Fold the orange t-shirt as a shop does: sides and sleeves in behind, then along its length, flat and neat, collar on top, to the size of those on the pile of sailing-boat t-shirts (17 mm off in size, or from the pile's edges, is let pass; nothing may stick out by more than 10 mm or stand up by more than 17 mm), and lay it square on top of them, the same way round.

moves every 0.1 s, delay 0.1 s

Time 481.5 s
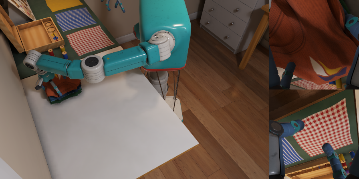C549 R468692593491599492436488424044t500471623i596500608m500529623r404500609e500637665 L396724458514597521416523450103t500558623i593500611m500442624r404500608e459670430

L503494501500500501500i502500498
L502491500
L502489500499500502500
L501489501i502500498
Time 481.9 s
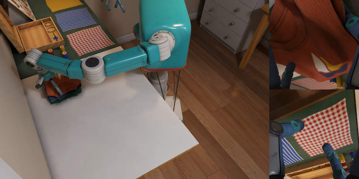C549 R468692593491599492436488424044t500471623i596500608m500529623r404500609e500637665 L397723458514597521416522450103t500558623i592500612m500442624r404500608e459669428

L501489500499500501500i502500498
L501490500499500502500
L499491499499500504500
L498493499498500505500
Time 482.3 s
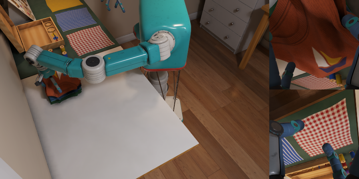C549 R468692593491599492436488424044t500471623i596500608m500529623r404500609e500637665 L397718458510598519416519450103t500558623i590500614m500442624r404500608e460667426

L497494498497500505500i504500497
L496494498497500505500
L496494498497500506500
L497494498497500505500i503500497
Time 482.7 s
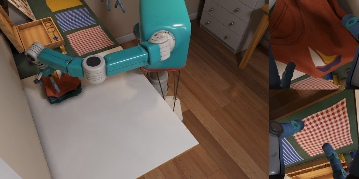C549 R468692593491599492436488424044t500471623i596500608m500529623r404500609e500637665 L395716457503599515414510449103t500558623i592500612m500442624r404500608e461665424

L499495498499500503500i503500497
Li503500497
Li502500498
hold
